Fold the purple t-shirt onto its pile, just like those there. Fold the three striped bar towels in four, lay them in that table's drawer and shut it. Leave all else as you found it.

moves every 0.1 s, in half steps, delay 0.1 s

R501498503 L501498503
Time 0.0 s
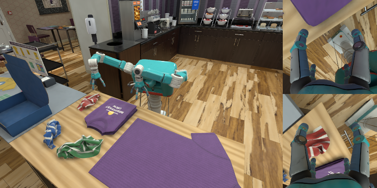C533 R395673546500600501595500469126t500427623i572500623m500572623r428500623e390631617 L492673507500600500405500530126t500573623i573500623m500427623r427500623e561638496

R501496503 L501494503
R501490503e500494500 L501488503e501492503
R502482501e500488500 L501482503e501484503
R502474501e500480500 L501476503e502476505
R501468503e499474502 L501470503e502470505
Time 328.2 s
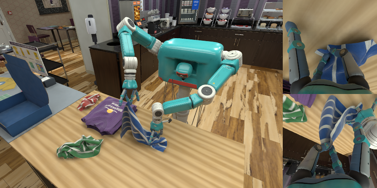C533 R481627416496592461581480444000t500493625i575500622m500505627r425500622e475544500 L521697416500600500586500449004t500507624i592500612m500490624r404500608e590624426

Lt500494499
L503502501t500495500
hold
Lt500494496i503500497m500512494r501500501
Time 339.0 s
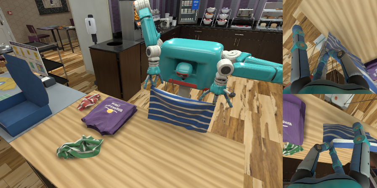C533 R517626461502598482559484421000t500493625i575500622m500505627r425500622e502517513 L600631415500600500457500410000t500502623i585500618m500489623r424500622e670583400

hold
hold
hold
hold
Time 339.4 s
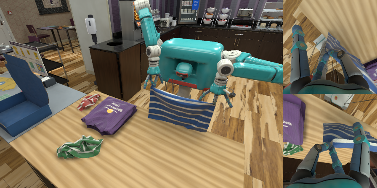C533 R517626461502598482559484421000t500493625i575500622m500505627r425500622e502517513 L600631415500600500457500410000t500502623i585500618m500489623r424500622e670583400

hold
hold
hold
hold
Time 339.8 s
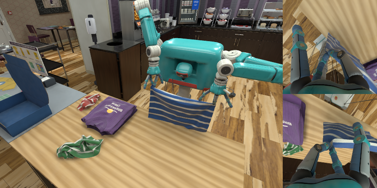C533 R517626461502598482559484421000t500493625i575500622m500505627r425500622e502517513 L600631415500600500457500410000t500502623i585500618m500489623r424500622e670583400

hold
hold
hold
hold
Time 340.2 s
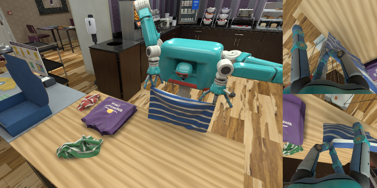C533 R517626461502598482559484421000t500493625i575500622m500505627r425500622e502517513 L600631415500600500457500410000t500502623i585500618m500489623r424500622e670583400

hold
R501512497 L501510497
R499526494 L499526494
R495532487e518514464 L496534486
R490532483e513518462 L492534479
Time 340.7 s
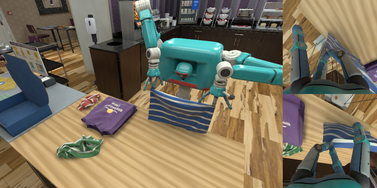C533 R516631459502598482559484421000t500493625i575500622m500505627r425500622e504518508 L599636413500600500456500410000t500502623i585500618m500489623r424500622e670586400

R486524476e500522468 L488526475
R483514468e488522475 L483514471
R479508464e480522477 L479508464
R476506459e475524478 L476506456
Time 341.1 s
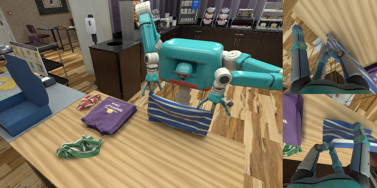C533 R513635453502598482559484421000t500493625i575500622m500505627r425500622e504522503 L596640408500600500457500410000t500502623i585500618m500489623r424500622e669589399

R476506456e473526479 L476506456
R476506456e475528478 L476506459
R478510459e481528476 L477510460
R480516463e485528474 L480516463
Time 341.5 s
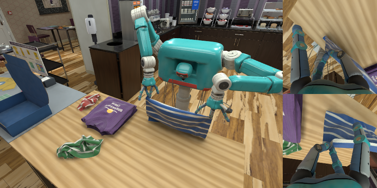C533 R508637444502598482559485421000t500493625i575500622m500505627r425500622e498527499 L591642398500600500457500410000t500502623i585500618m500489623r424500622e664590398

R482520466e486532473 L481522465
R482524466e486532473 L480524466
R482528466e486536473 L481526467
R481528467 L482528469
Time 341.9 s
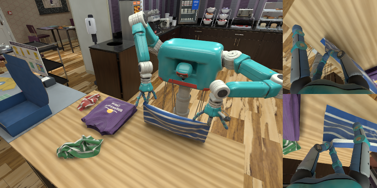C533 R503643435502598482560485421000t500493625i575500622m500505627r425500622e494536491 L586648389500600500456500410000t500502623i585500618m500489623r424500622e658594397

R482528469 L483528468
R483526468 L482526469
R483526468 L482528469
R482528469 L482528469
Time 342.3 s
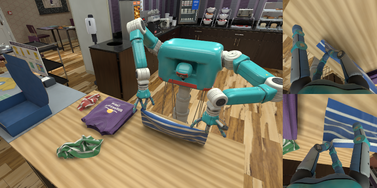C533 R499650427502598482560485421000t500493625i575500622m500505627r425500622e491544486 L582655382500600500457500410000t500502623i585500618m500489623r424500622e653598396

R482528469 L483528468
R483528468 L483528468
R483526468 L482528469
R482526469 L482526469
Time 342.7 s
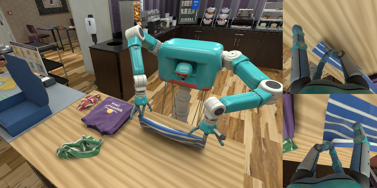C533 R495657420502598482560485421000t500493625i575500622m500505627r425500622e489554482 L578662374500600500457500410000t500502623i585500618m500489623r424500622e647602396

R482526469 L482526469
R484526470 L482524469
R484524470 L483522471
R485520474 L485520474
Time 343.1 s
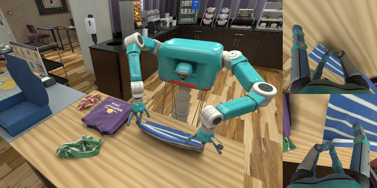C533 R491663413502598482560485421000t500493625i575500622m500505627r425500622e488563478 L574668367500600500456500410000t500502623i585500618m500489623r424500622e640605396

R489514481 L489516481
R492508486 L494510485
R496504493
hold
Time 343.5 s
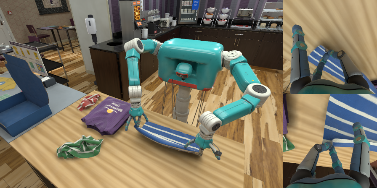C533 R489666409502598482560485421000t500493625i575500622m500505627r425500622e487569476 L572671364500600500456500410000t500502623i585500618m500489623r424500622e636606397

hold
hold
R501496502
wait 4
Re481512507
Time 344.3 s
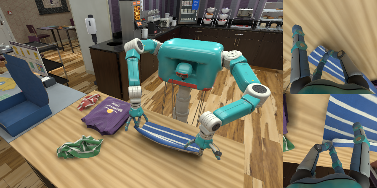C533 R489666409501598482560485421000t500493625i575500622m500505627r425500622e487569476 L572671364500600500457500410000t500502623i585500618m500489623r424500622e636606397

Re466522513
Re462528515
Re465530516
R499496503e465534516
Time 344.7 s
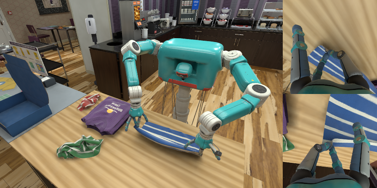C533 R489666409502598482560485421000t500493625i575500622m500505627r425500622e480574479 L572671364500600500457500410000t500502623i585500618m500489623r424500622e636606397

R499496503500502500500e466538518
Re471540515
Re474542515
Re474546515
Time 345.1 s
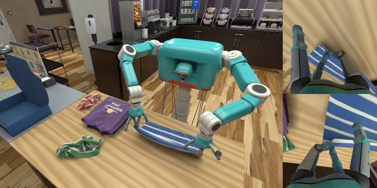C533 R489666409501598482560485421000t500493625i575500622m500505627r425500622e473582483 L572671364500600500457500410000t500502623i585500618m500489623r424500622e636606397

R499498503e477550516 Le500498500
Re483550515
Re486556515
R499496503e492556510
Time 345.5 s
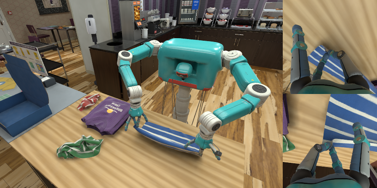C533 R489666409502598482560485421000t500493625i575500622m500505627r425500622e470593486 L572671364500600500457500410000t500502623i585500618m500489623r424500622e636606397

R499498503e495556512
Re500556512
Re505560509
R501498502e510558508
